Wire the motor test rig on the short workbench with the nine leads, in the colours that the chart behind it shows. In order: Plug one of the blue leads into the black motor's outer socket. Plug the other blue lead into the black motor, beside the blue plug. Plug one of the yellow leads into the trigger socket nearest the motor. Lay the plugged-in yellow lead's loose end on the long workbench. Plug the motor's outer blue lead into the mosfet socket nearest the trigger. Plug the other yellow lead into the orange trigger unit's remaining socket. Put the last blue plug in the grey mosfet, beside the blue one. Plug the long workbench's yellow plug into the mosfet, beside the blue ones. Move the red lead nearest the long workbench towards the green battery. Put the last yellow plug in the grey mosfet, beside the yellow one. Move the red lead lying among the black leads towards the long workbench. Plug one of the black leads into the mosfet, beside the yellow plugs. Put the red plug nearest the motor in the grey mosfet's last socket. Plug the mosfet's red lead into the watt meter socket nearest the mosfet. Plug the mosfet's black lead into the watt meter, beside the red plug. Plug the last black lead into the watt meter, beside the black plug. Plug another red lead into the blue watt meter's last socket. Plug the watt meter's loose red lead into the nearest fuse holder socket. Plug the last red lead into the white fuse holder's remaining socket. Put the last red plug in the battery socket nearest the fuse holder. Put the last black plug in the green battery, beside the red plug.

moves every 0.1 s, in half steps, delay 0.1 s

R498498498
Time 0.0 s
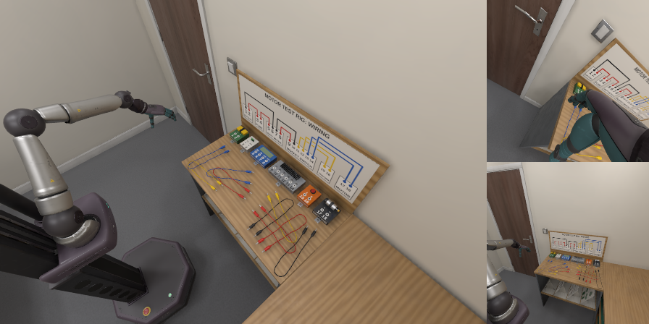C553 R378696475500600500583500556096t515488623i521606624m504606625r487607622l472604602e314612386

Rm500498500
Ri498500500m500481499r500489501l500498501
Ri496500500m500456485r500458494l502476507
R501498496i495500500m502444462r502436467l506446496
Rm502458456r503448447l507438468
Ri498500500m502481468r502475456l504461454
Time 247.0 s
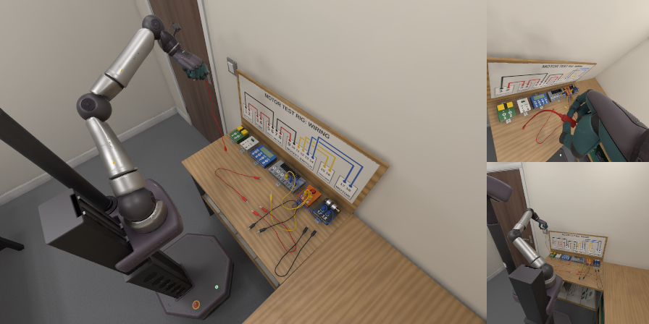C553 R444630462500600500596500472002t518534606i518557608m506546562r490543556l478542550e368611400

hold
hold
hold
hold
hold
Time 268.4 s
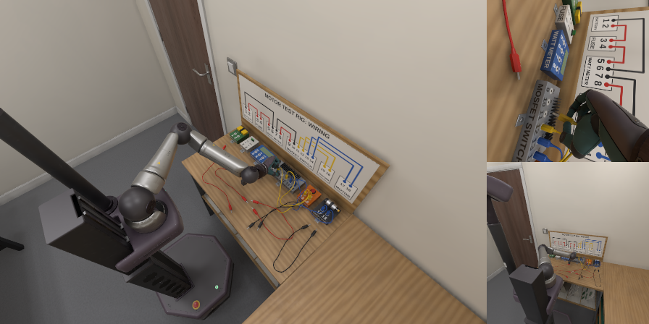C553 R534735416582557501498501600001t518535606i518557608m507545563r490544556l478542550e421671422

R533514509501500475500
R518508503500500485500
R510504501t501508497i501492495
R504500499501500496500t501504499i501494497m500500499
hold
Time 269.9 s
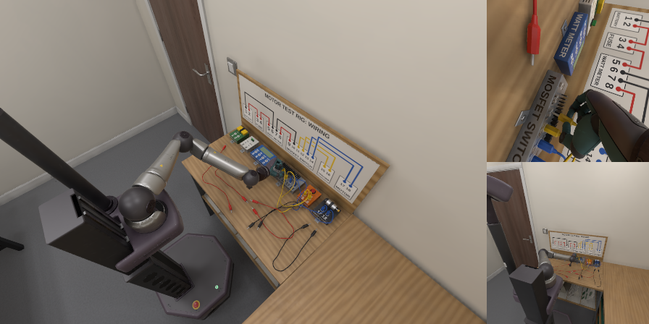C553 R538742418589546499498506600002t518534607i518558608m507545562r490544556l478542550e419681421

R499516498t501506497i501494496m500500501
R501510498i501495497
R501508498t501507497i501494496
Rt501508497i501492496
R499506498t502509496i502491495
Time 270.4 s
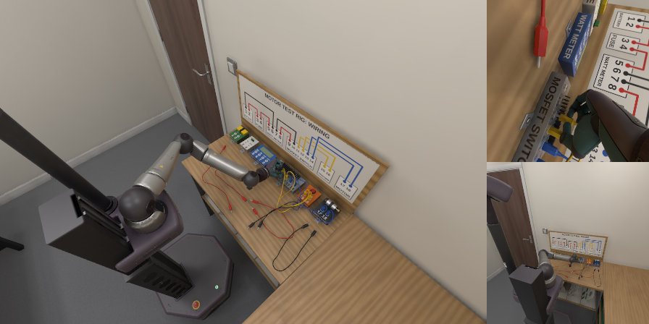C553 R538744418589546499498506600002t517534606i518557607m507545563r490544556l478542550e419683421

Rt502510496i502490495
Rt502512495i502489494
Rt502512494
hold
Ri502488493
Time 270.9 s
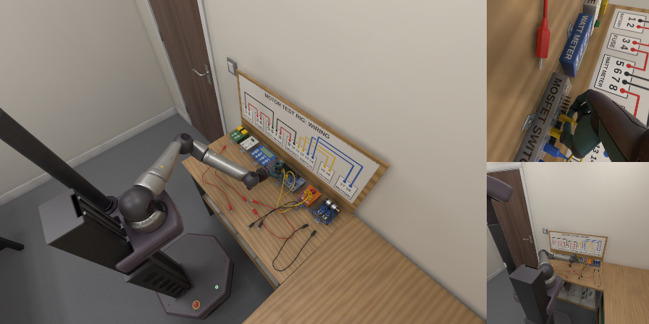C553 R538744418589546499498506600001t518535606i518557608m507545563r490544556l478542550e419683421

hold
hold
hold
hold
R501502496t503517491i504483489r500499500l501500501
R501506496t504521488i505480486
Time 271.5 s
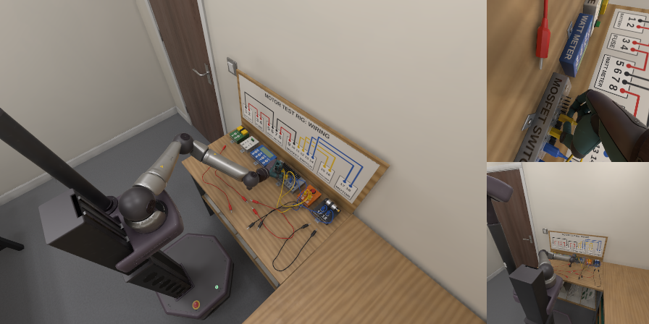C553 R538744418589546499498506600001t518535606i518557608m507545563r490543556l478542550e419683421

R502512494t504522487
R500516492i505479485
R500518492
R501520490
R501522488
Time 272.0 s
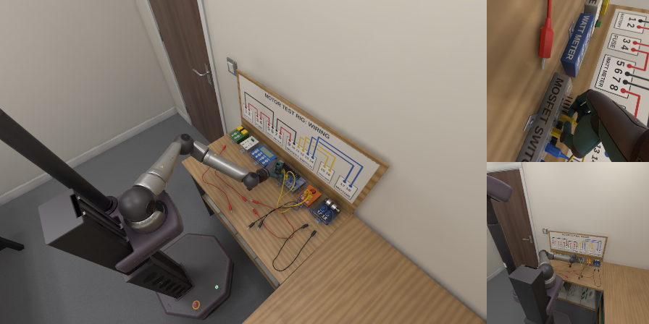C553 R538745418589546499498505600001t517536606i518558608m507545563r490543556l478542551e420684421

R500522485
R498518485
hold
Rt503520487i505479485
R497516487
hold
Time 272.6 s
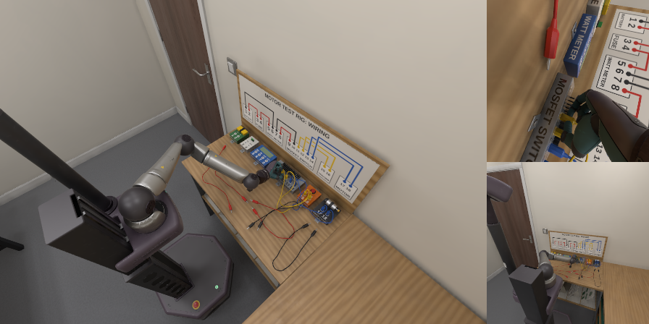C553 R538747418589546499498505600000t516537605i518559608m507545563r490543556l478542551e420685420

hold
R498506491
R499500496
R499496498
R500496500
hold
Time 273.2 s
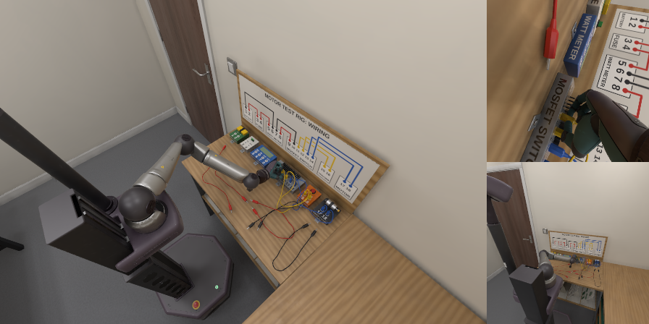C553 R538746418589546499498506600000t517537605i518558608m507545563r490543556l478542551e420684421

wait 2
R499498498t501511494i502488493
Rt499500500i500499500
Rt500498500i500502500
Rt500496500i500504500
Rt500494502i499505499m500499503r500499502l500499501
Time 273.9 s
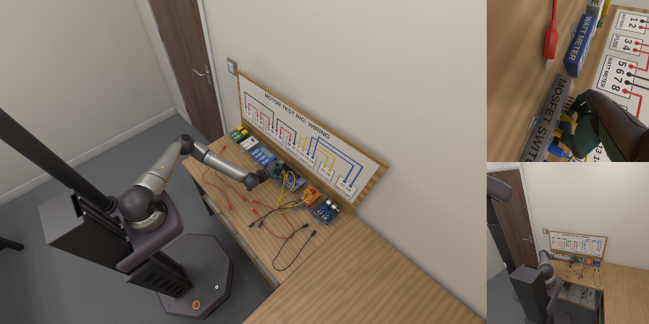C553 R538746418589546499498506600004t517534605i518561608m507545563r490543556l478542551e419684421

Rt500493502i499505499m500499507r500499504l500499503
Rt501497501i500503500m500498508l500499503
Ri500501500m500499507r500499506l501498506
R497496497i500499500l500499503
R490494497m500500503r500499505l500500503
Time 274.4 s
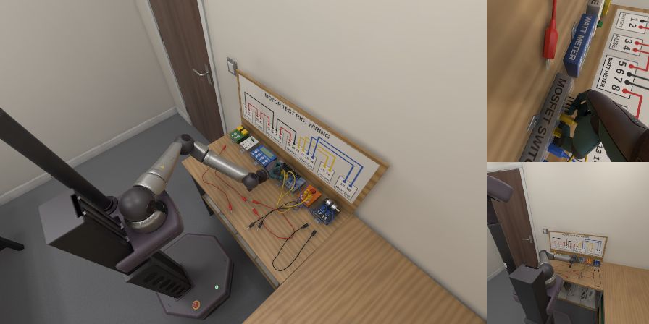C553 R538746418589546499498506600010t518529607i518565608m507543572r490541563l478539557e419684421

R477484494501502504500l500500502
R462470486501506511500
R451450468501514525500
R444432447505522543500l501500501e492376514
R442424426507530556500
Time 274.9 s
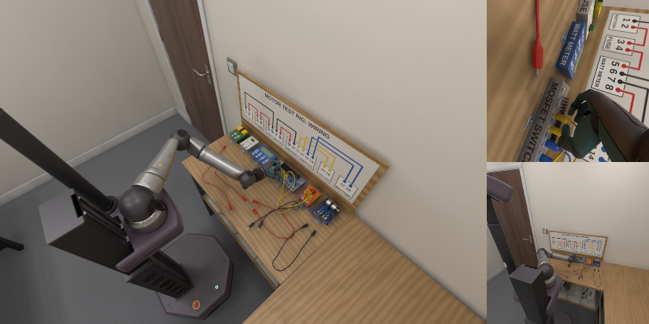C553 R531740414583555494503505600009t518530607i518565608m507543574r490540566l478539559e416673423

R439426406511534565500
R438434394514538570500e545336471
R438446386518538571500e559352458
R441460382520540572500e573376445
R444476381524540571500e585404440
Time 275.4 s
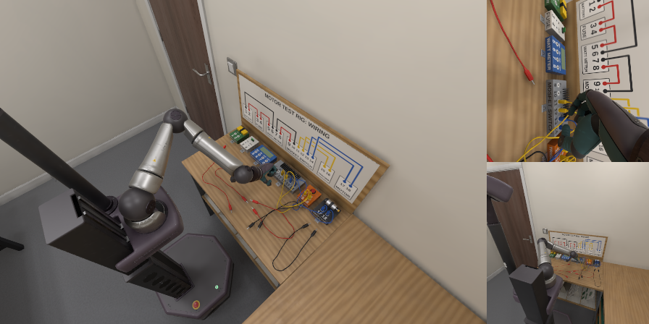C553 R518729394548586485526502597009t518530607i518565608m507543574r490540566l479539559e424643418

R447492382527540569500e599432434
R451508385531540569500e611460429
R457522393534538565500
R465538401538538564500
R474552414539538561500
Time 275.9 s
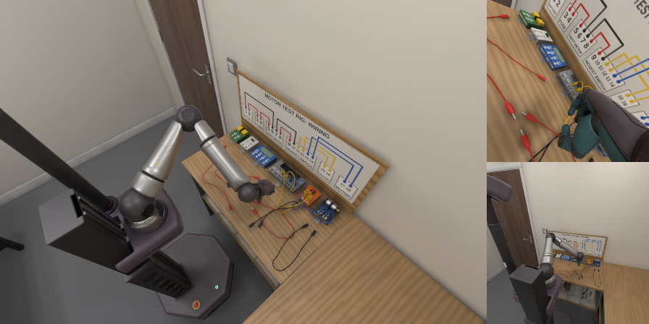C553 R506731373502600499550500586009t518530607i518565608m507543574r490540566l479539559e446634404

R483566427542538557500
R493572444540536552500e616564403
R498574460537532545500
R502566476532526536500
R504550486525518523500
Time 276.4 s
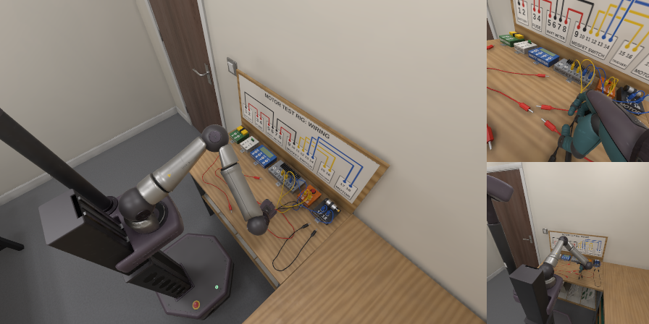C553 R503745363470591528569500572009t518530607i518565608m507543574r490540566l479539559e468645386

R504532493515512514500
R501516496
R501508498503504503500
R498502499
hold
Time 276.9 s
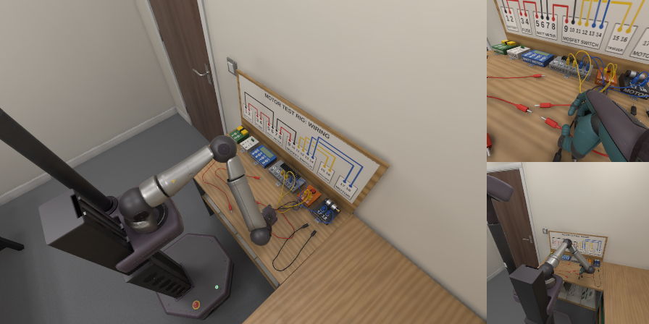C553 R504749363466587536573500568009t518530607i518565608m507543574r490540566l479539559e472649381

hold
hold
hold
hold
R498498501
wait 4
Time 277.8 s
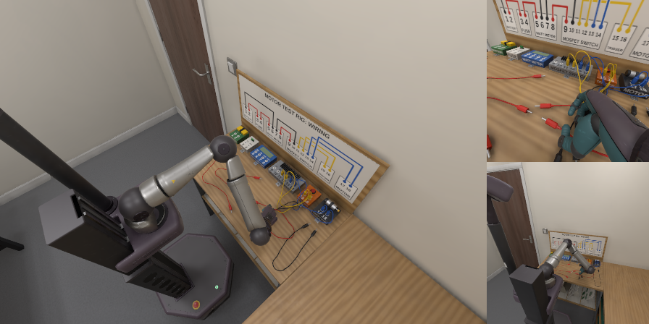C553 R504749363466587536573500568009t518530607i518565608m507543574r490540566l479539559e472649381

R490506508
R481516516
R470530527500502500500
R466540532
R472546528
R481544518500502500500
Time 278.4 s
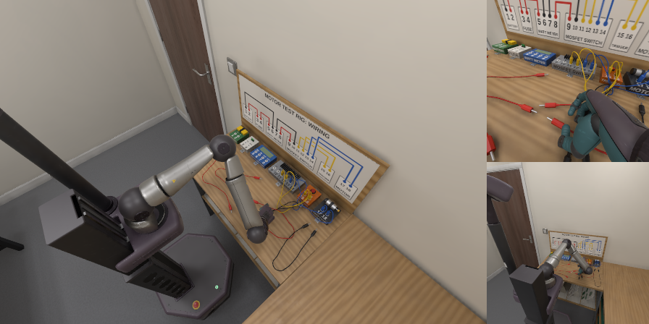C553 R500754368467587537574500567009t518530607i518565608m507543574r490540566l479539559e471651384

R492536506e503528503
R496524501e501522504
hold
hold
Rt499500500
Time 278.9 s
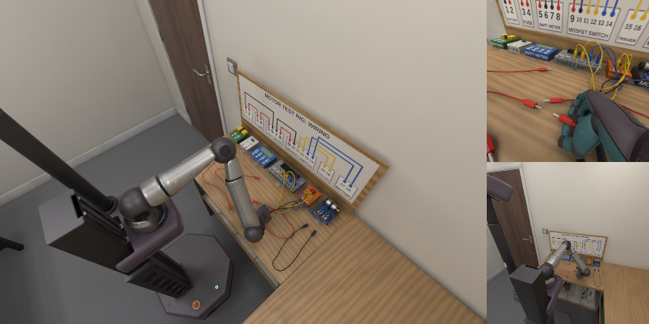C553 R498759369467587537574500567009t518530606i518565608m507543574r490540566l479539559e471654385

Rr500500501
hold
hold
Rt499502500i500498500
Rt499505500i500495500
hold
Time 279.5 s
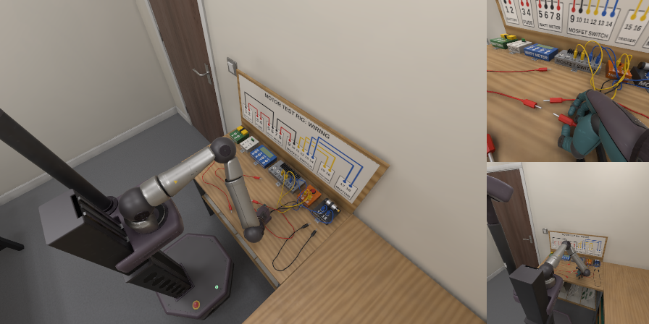C553 R498759369467587537574500567008t518530606i518564607m507543574r490540566l479539559e471654385

Ri501495500
Ri501495500
Rt500498500i500499500r500500499
Rt500502498i500496498m500501499r500500498l500500499
Rt500506497i501493497m500500497r500500497l500500497
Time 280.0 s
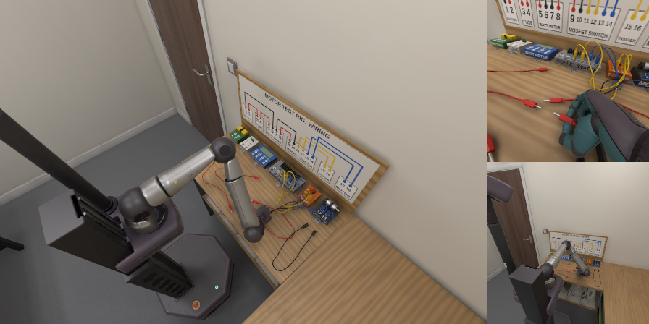C553 R498759369467587537574500567003t518533606i518559608m507543574r490540566l479539559e471654385

Rt500508497i501493497r500500497
R499496498i501493497m500500497r500500497
R499486498m500500497r500500497l501501498
R499474498m500500497r500500497l501501498
R498460499t501504499i501495498m500500497r500500497l501501498
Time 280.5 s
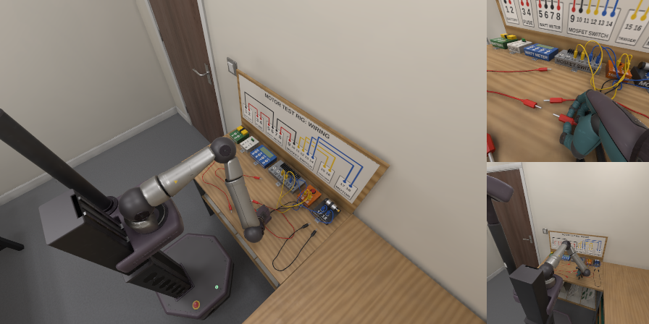C553 R498759369467587537574500567001t517534605i518558607m507543569r490540562l479540556e471653385

R498462499t501503499i501496499m500500497r500500497l500500498
R498472499m500500497r500501497l500500498
Rm500501498r500501498l500501498
Rt500503499
hold
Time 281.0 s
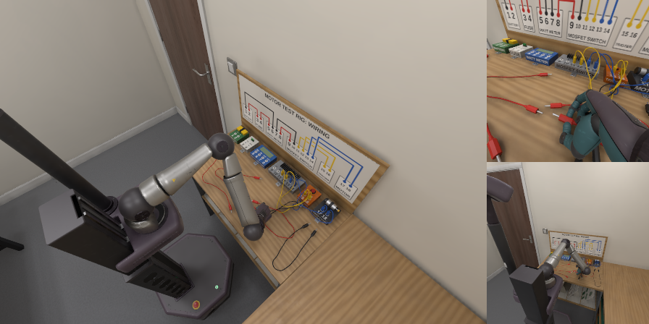C553 R498753369467587537574500567002t518534606i519558608m507544565r490541558l479541552e469649385

hold
R500498500
hold
hold
hold
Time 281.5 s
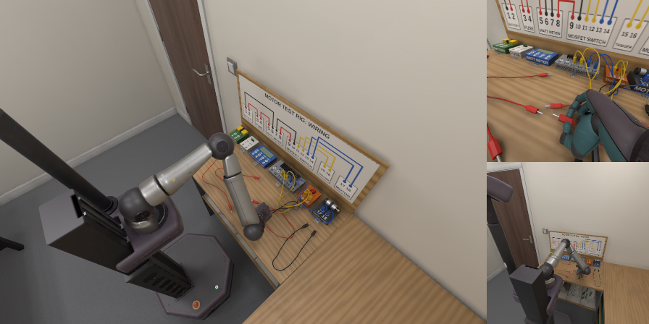C553 R498753369467587537574500567002t517534606i519558608m507544565r490541558l479541552e469649385

hold
hold
hold
hold
hold
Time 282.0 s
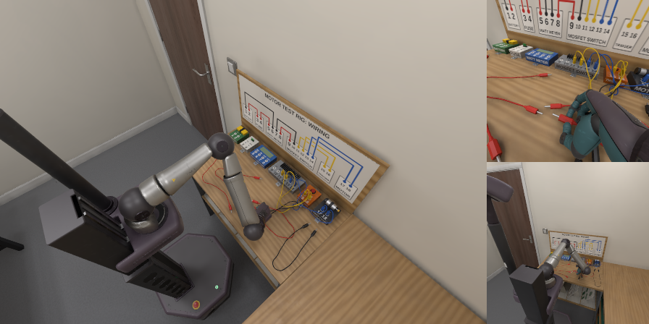C553 R498753369467587537574500567002t517534606i519558608m507544565r490541558l479541552e469649385

R493494496500502500500
R488490492t501505498i501495497r500501500
R476480483m500500499r500501499
R465472468t501506498i501494497m500501498l500500499
R454462448500492500500r499501498e506488487
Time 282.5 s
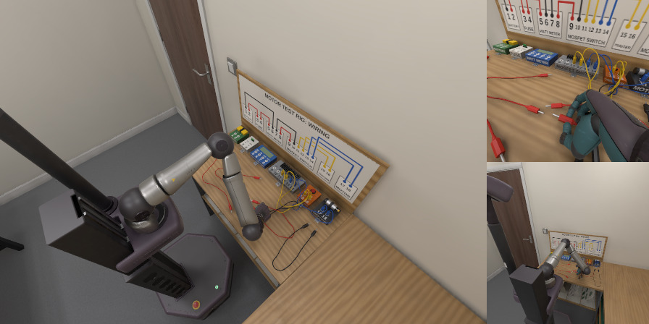C553 R496751368467587537575500566002t517534606i519558608m507544565r490542557l479541552e469647385

R448456434500486500500e513494477
R456448428502482501500t501506497
R472440428502486501500t502507496i501493496
R501426434503496503500t502508496i501492496
R530412442503506503500t502507497i501493496m500500499
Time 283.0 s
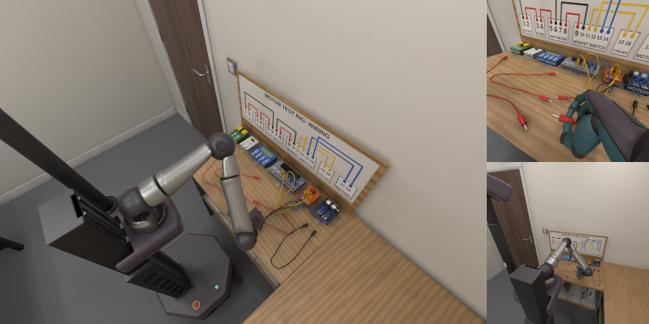C553 R488742355465587535569499572001t518535606i519558608m507545563r490543556l478541551e472644380

R555400451505514505500t501505498i500494497l500501499e502450463
R570394455507520506500e498442462
R578390459507522506500e493424448
R579388462507524506500e488418445
R580386464507524506500e486428453
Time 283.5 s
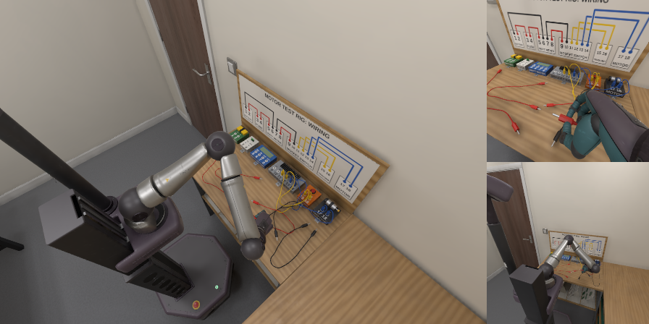C553 R500722346466584542577500564002t518535606i518558608m507545562r490543556l478542550e471631371

R579386470507524506500
R579384478507522504500
R576384486509520505500
R575382490509518505500
R574380493509518505500
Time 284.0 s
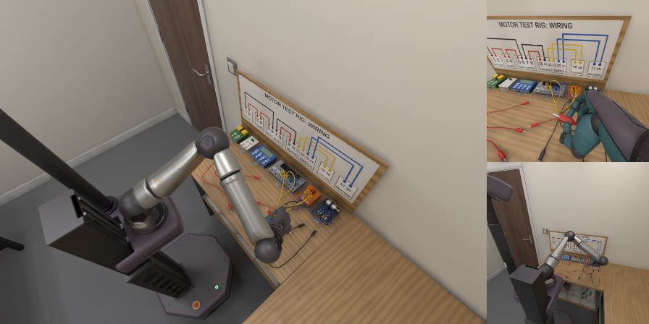C553 R517699341469581551586500552002t518535606i518558608m507545562r490543556l478542550e468620364

R576380496510518503500
R573380497510518503500e489474478
R567382498510518503500
R558382499509516505500
R543386503509514505500
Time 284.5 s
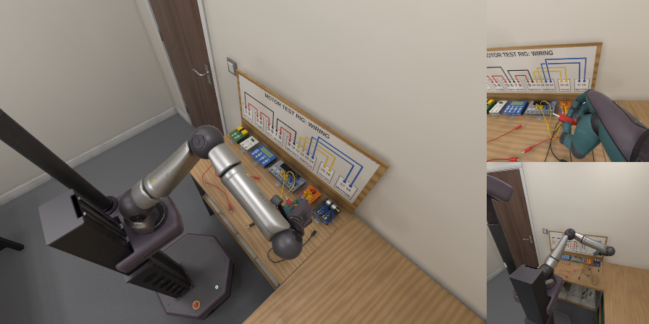C553 R532675341474576559591500541002t518535606i518558608m507545562r490543556l478542550e465614360

R530390504508512502500
R517392507506510502500
R508394510506508502500
R501396511506506502500
R497398512506504502500
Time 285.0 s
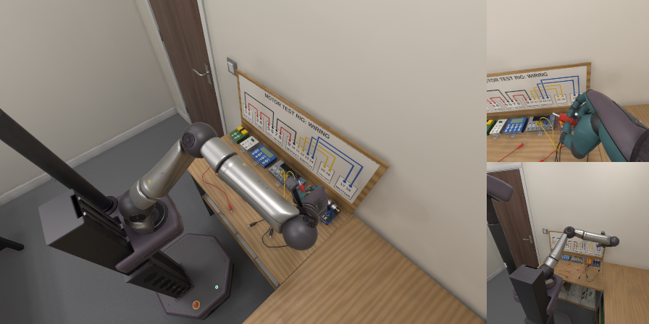C553 R538653342476573564594500534002t518535606i518558608m507545562r490543556l478542550e461608357

R491404512
R486408513502502499500t501506498
R481414516i501494497
R479416515e474478503
R480422513e477480502
